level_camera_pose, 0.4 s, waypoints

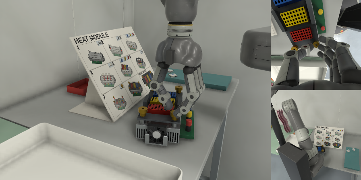R 105 246 550, 0 100 -1, 87 0 -49, 14, tips 0 -19 176, 30 17 178, 0 17 178, -30 17 178. Base. Camera 361, 0 35 94, 100 0 0
R526562387500600499587500451014t500500500i500500500m500500500r500500500 B500500500

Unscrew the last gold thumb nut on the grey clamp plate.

R526564387501600500583500444014t500501500
